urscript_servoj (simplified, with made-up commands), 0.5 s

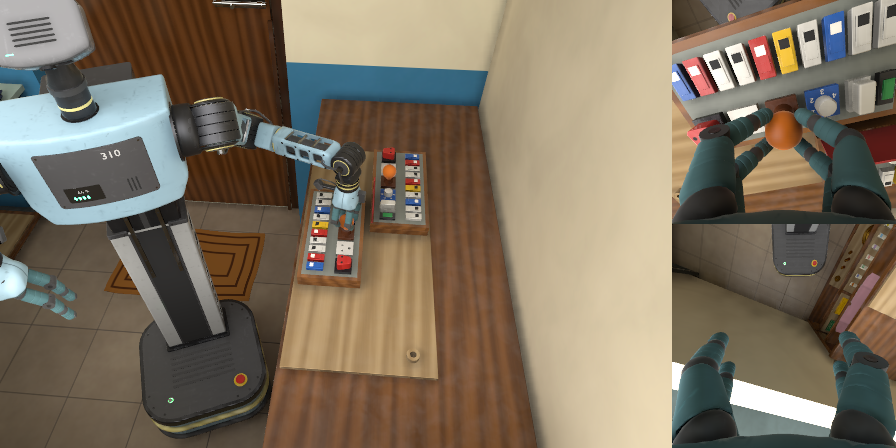R joints 126 44 -101 115 -60 92 159, 379 -131 427, 0 0 -100, 0 100 0, 112, tips 19 -66 131, 19 66 131, -19 66 131, -19 -66 131. L joints -51 10 63 122 -132 97 101, 85 525 113, 0 0 -100, -79 61 0, 21, tips 19 18 130, 19 -19 130, -19 -19 130, -19 18 130. Torso joints 807. Base. Camera 926 226 1132, -62 20 -76, 30 95 0
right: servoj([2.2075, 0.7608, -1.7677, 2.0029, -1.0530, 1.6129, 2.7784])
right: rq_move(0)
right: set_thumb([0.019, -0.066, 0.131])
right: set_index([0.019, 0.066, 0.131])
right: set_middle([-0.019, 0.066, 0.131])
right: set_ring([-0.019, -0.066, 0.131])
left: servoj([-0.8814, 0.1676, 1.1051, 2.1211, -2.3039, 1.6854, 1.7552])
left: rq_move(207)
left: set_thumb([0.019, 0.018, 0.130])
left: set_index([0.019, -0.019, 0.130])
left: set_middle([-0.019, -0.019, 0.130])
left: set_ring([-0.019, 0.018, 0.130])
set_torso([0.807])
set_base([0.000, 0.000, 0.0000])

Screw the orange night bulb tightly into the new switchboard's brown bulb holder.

right: servoj([2.2087, 0.7581, -1.7664, 2.0002, -1.0512, 1.6147, 2.7788])
left: servoj([-0.9964, 0.2225, 1.0632, 2.1195, -2.2275, 1.5899, 0.4494])
left: rq_move(243)
left: set_thumb([0.019, 0.008, 0.127])
left: set_index([0.019, -0.002, 0.124])
left: set_middle([-0.019, -0.003, 0.124])
left: set_ring([-0.019, 0.001, 0.124])
set_torso([0.806])
set_base([0.000, 0.000, -0.0001])
